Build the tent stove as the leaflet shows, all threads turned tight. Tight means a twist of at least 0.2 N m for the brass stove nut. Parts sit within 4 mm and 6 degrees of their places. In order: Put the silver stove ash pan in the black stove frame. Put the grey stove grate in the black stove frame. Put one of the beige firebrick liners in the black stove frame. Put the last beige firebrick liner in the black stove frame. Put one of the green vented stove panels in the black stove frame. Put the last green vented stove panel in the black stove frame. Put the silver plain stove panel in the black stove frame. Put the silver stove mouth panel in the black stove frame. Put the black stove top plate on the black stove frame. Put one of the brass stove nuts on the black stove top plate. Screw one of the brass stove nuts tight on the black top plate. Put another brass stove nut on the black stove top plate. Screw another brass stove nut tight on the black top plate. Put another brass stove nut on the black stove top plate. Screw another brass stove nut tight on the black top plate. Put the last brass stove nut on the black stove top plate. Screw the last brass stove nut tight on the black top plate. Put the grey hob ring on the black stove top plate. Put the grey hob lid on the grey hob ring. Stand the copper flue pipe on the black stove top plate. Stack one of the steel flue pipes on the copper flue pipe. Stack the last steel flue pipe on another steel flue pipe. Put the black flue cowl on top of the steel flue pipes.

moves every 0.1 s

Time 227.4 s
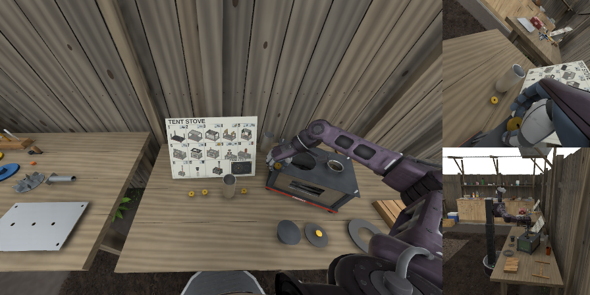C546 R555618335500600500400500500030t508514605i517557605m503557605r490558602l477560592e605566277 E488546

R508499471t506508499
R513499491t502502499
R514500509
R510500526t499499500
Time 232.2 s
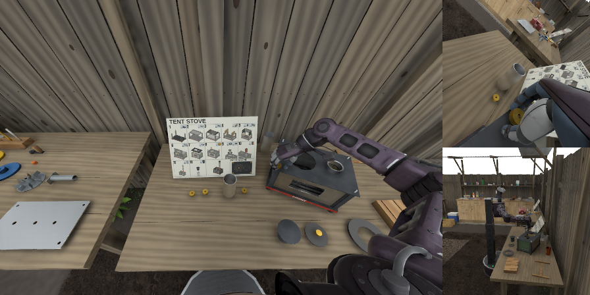C546 R560618336500600500400500499027t513521605i518558605m504564607r489560603l477560592e606566278 E488546

R491501527r500497499
R487501508
R485499490r500501500
R489499472r500501500
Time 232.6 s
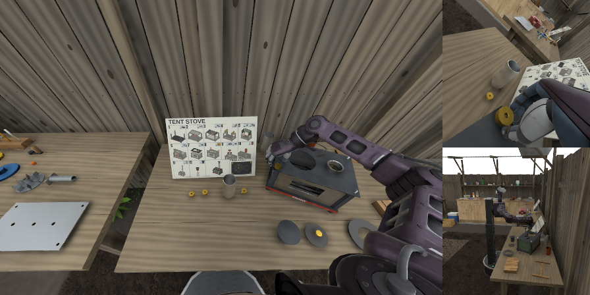C546 R555618339500600500400500500026t510519605i518558605m503557605r489558602l477560592e602568282 E488546

R495499464
R503499464t506504499
R508498473t506508499
R514499492t502503500
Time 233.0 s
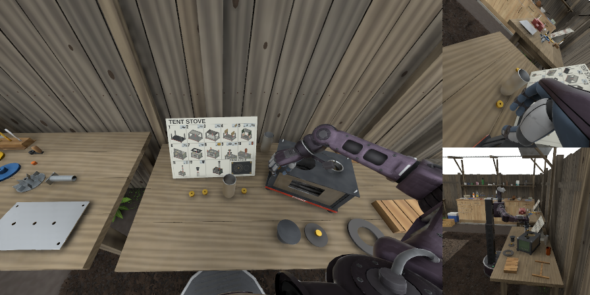C546 R556618329500600501400500500024t513521604i518558605m503557605r489558602l477560592e608563274 E488546

R514500510t500501500
R509500527t499499500
R503500536t499499500
R496501536r500493499
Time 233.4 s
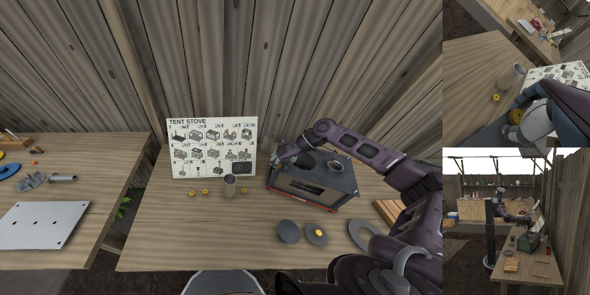C546 R560618338500600500400500499028t513521604i518561606m504563607r489560602l477560592e606566278 E488546

R491501527
R487500509i499494499r500499500
R485499489
R488499472
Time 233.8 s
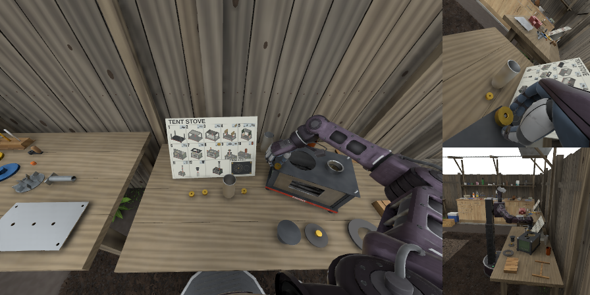C546 R555618339500600500400500500026t510519605i518557605m503557605r489558602l477560592e602569282 E488546

R495499464i500501500
R503499464t506505500i500501500
R509499473t506509499
R514499493t502503500
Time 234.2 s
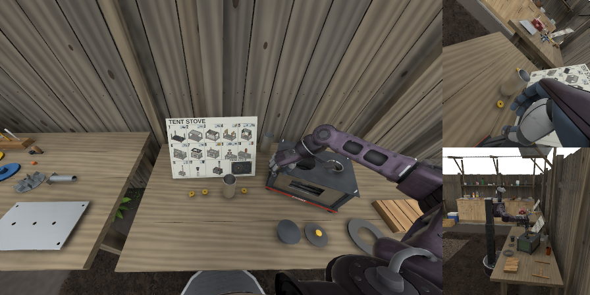C546 R557618328500600501400500500024t513521604i518558605m503557605r489558602l477560592e608564273 E488546

R514500511
R509500527t499499500
R503500536e484512526
R496501535r499493499
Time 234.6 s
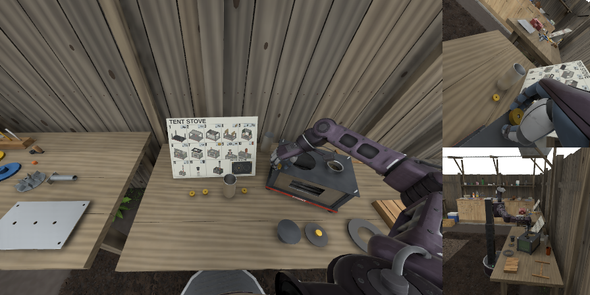C546 R560618338500600500400500499028t513521604i518561606m504563607r489559602l477560592e606566278 E488546

R491501527
R486501509i499494499r500499500
R485499490
R489498472i500499500
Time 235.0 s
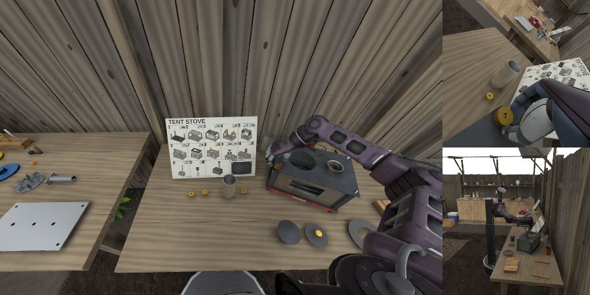C546 R555618339500600500400500500026t510519604i518557605m503557605r489558602l477560592e602568282 E488546

R495499465
R497499471t506505500
Rt506508499
Rt502503500
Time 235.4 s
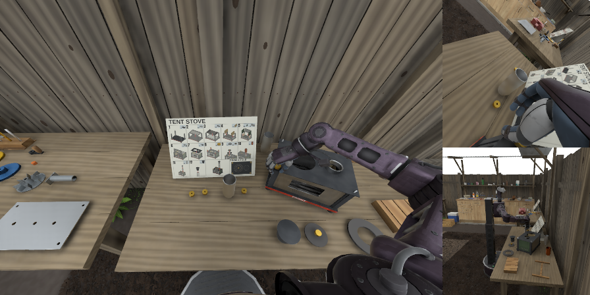C546 R554618331500600501400500500024t513521604i518557605m503557605r489558602l477560592e606565276 E488546

Rt500501500
Rt499499500
hold
R500500498
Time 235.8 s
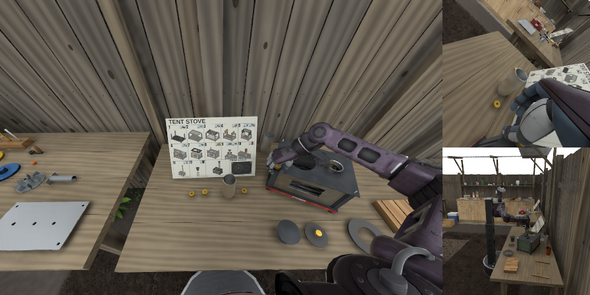C546 R554618331500600500400500500024t513521604i518557605m503557605r489558602l477560592e606565276 E488546

R505500492
R511500487
R514499495
R514499510
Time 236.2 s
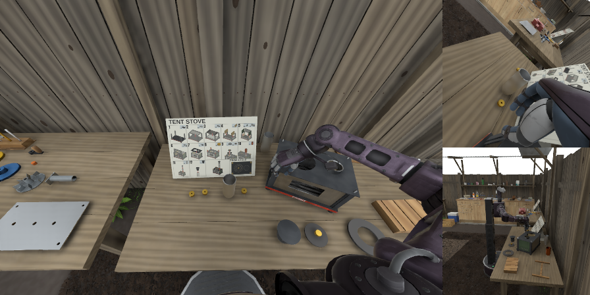C546 R558618329500600500400500500024t513521604i518557605m503557605r489558602l477560592e608563273 E488546

R508500526
R502500536
R496500536
R491501528
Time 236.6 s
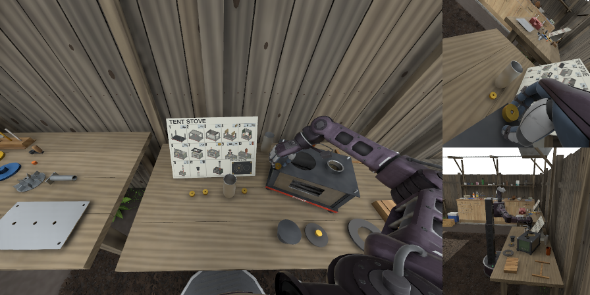C546 R559618339500600500400500499028t513521604i519563606m504560606r489558602l477560592e604568280 E488546

R487500509
R485499489
R489499472
R495499464
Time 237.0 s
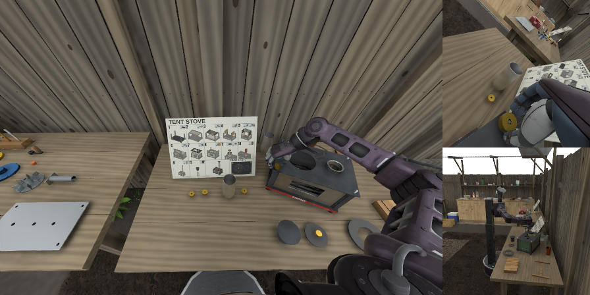C546 R555618336500600501400500500030t506514604i518558605m503557605r489558602l477560592e603568280 E488546

R503499464t506505500
R509498473t506508500
R513499493t502503500
R514500511t500501500
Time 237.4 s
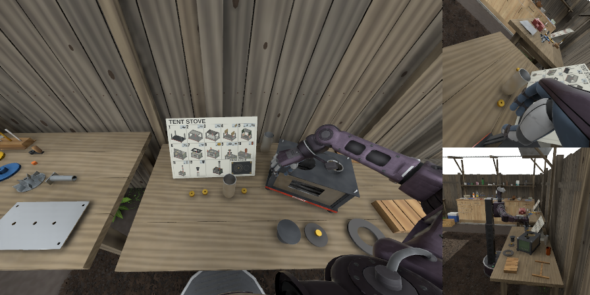C546 R558618329500600500400500500023t514522604i518558605m503557605r489558602l477560592e608564273 E488546

R509501527t499499500e490509517
R503500536e484512526
R496500536e482512527
R491501528e484509523
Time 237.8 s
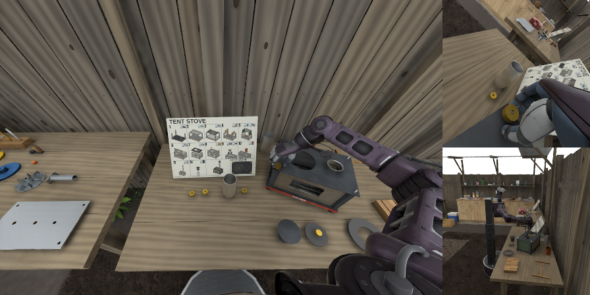C546 R559618341500600500400500499027t513521604i518562606m503559606r489558602l477560592e604567281 E488546

R487501509
R485499489
R489498472
R495498464
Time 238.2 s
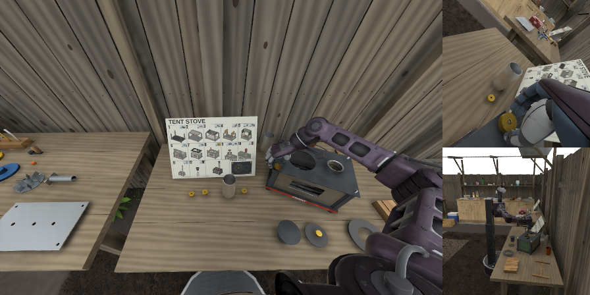C546 R555618336501600501400501500030t505515604i518558605m503557605r489558602l477560592e603567280 E488546

R503500464t507504500
R509499472t507508499
R514499493t502503500
R514500511t500501500
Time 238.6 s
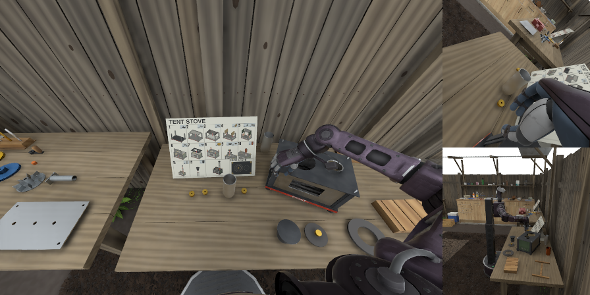C546 R558618329500600500400500500024t514521604i518558605m503557605r489558602l477560592e608563273 E488546

R509500527t499500500
R503500536
R496500536
R492500529m499493498r500496499
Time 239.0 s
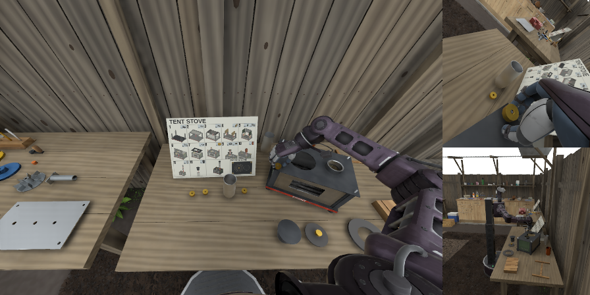C546 R559618341500600500400500499026t513521604i518562606m503559606r489558602l477560592e604568280 E488546

R492498517r500499500
R495495506
R497495500r500501500
hold
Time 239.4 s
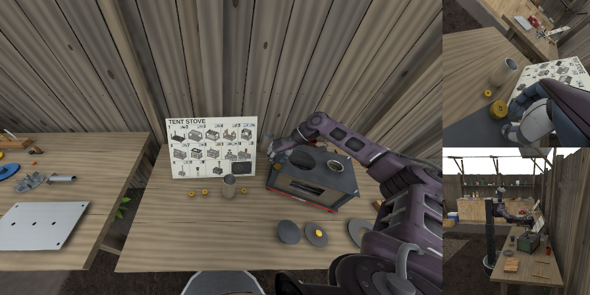C546 R557617343500600500400500500023t513521604i518558605m503557605r489558602l477560592e601569284 E488546

R499499499
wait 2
Rt499499500i500502500m500501500
Rt499492502i500509502m500506502r500495498l501499500
Rt499481502i501520502m501516502r501482487l503488496
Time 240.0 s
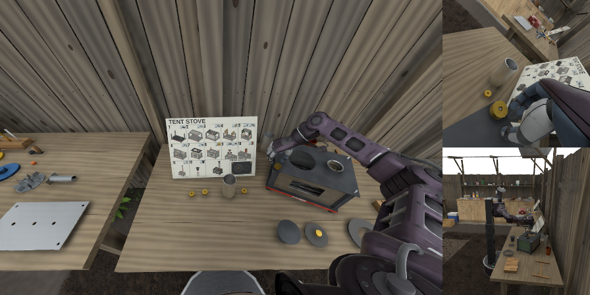C546 R557617343500600500400500500033t512517606i518564607m503561606r489555601l477559592e601569284 E488546

Rt500474499i502526499m502525501r502477473l505476483
Rt501477497i502520497m502525499r502482462l505476468
Ri501512497m501517498r501493468l502485467
Rr500499484l501497479
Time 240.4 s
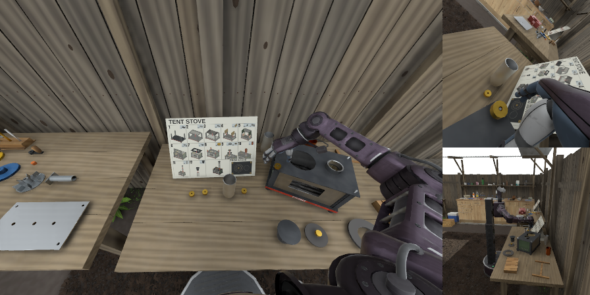C546 R557617343500600500400500500081t513491604i520588605m505588606r491533559l482532557e601569284 E488546

Rr500500496l500501490
Rr500500498l500501496
R499499497t500515501i500487501m500489500l500500497
R499499491t500516501i500485501m500488500r500501498
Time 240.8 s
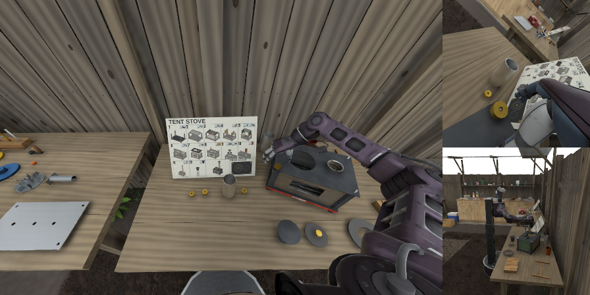C546 R557617343500600500400500500072t513498605i520581606m505584605r491533556l482533551e601569283 E488546

R499499486t500514500i500487500m500488500
R499500484t500512500i500489500m500488500
R499500486t499507500i500489500m500488500
Rt500507500i500495500m500489500
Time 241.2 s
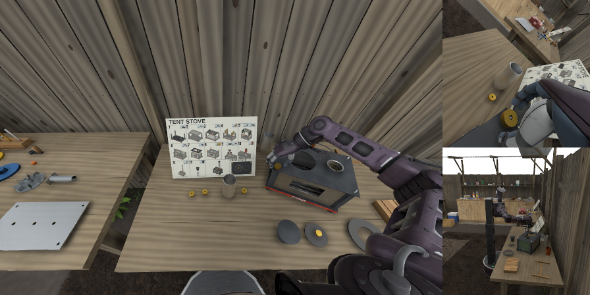C546 R557617338500600500400500500045t513511604i520568605m505570605r491534556l482532550e604567280 E488546

Rt500504500i500496500m500495500
R499499500499500500500t500502500m500500499
Rt500508499i500495499m500498499r500500498l501501499
Rt500501500i500499500m500498500r500500499l501500500
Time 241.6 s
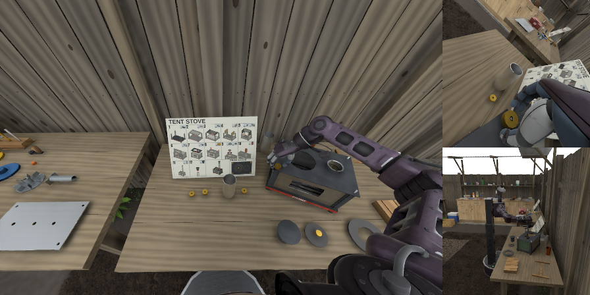C546 R557617337500600499400500500033t513517604i520562605m505565605r491534555l482533550e604567279 E488546

R499500499t500507499i500496500m500494500r500500499l500500499
Rt500497500i500501500m500500501r500500501l500500501
Rm500501500
hold
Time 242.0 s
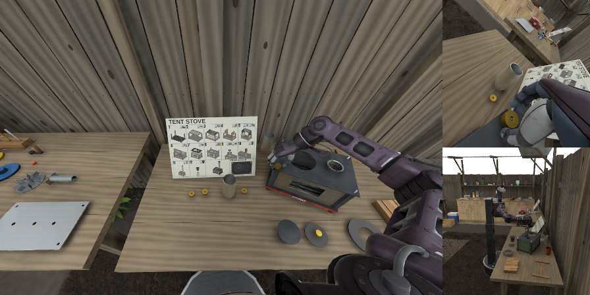C546 R557617337500600499400500500034t513516604i520563605m505563605r492534556l482533550e604567279 E488546

hold
R499502500
R499503500
hold
R499501499
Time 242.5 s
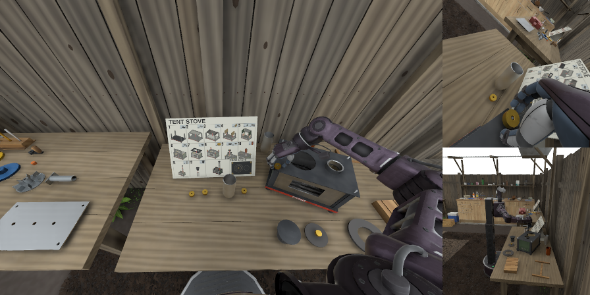C546 R557618338500600499400500500036t513515604i520563605m505564605r492534556l482533550e604568279 E488546

hold
hold
hold
Rt500510500i500490500m500490500
Rt500512500i500489500m500488500
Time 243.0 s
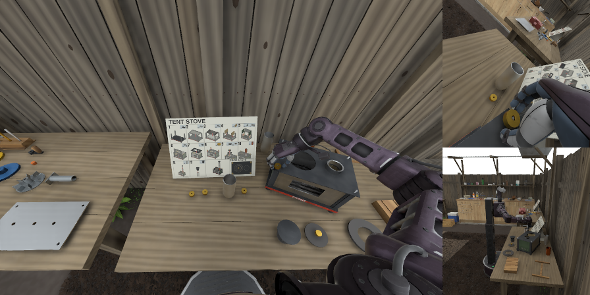C546 R557618337500600499400500500032t513517604i520561605m505562605r492534556l482533550e604568279 E488546

Rt500511500i500490500m500489500
Rt501507498i500498499m500498498r500500499l500500499
Rt502523491i498491496m500491494r500500497l500500498
Rt505537481i497484493m499484491
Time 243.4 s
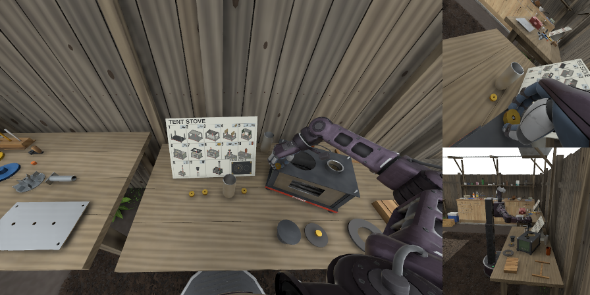C546 R557618337500600499400500500018t513524604i520554605m505555604r492534555l482533550e604568279 E488546

Rt505538478i497482492m499481490l501500498
Rt505538478i497480492m499479490r500500498l501501498
R498498500501502500500r500500498
R498498500501507500500r500500498l500500498
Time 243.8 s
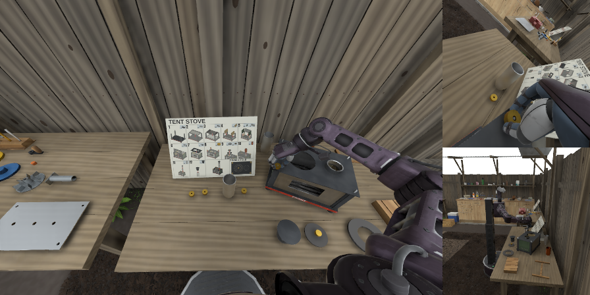C546 R557618337500600500400500501017t513525604i517554604m508555604r492534552l482534547e604568279 E488546

R499499501500512500500r500500498l500500498
R499499501500514500500t505538479i500481492m497481491r500500498
R499499501500514500500t505536480m497482491r500500498l500500498
R499499501501514500500t505535481i500483493r500501498
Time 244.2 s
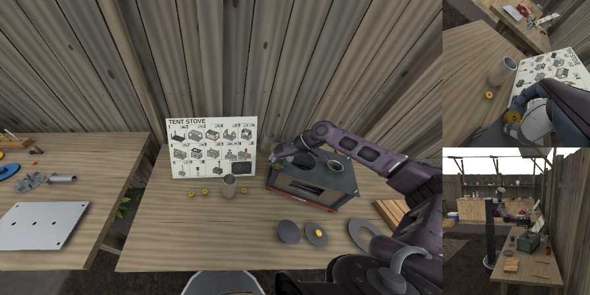C546 R557618337500600499402500519017t511525604i518553604m509555604r492534549l482534545e606566276 E488546

R499499501500514500500t505531485i500487495m495484493l500501498
R499499501500514500500t506533484i499487495m495483492r500501499
R499499501500512500500t507531485i498488496r500501499
Ri498489496m498483492
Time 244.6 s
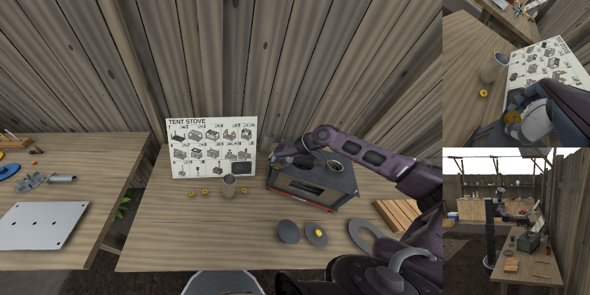C546 R557618337500600499406500533016t510525604i520552604m506555605r492535548l482535543e608564274 E488546

Rt507530486i498490496
hold
hold
R499499501501508500500t507529487i498490497m497484493r500501499
R499499501501515500500
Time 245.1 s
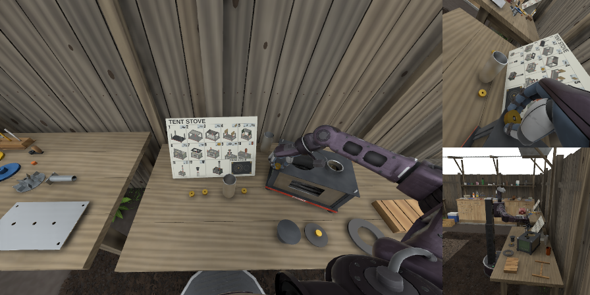C546 R557618337500600499406500535016t511525604i520552604m508555605r492536547l482535543e608564273 E488546

R499499501501513500500t508530486
R499499501500506500500
R499499502500502500500t508529487
hold
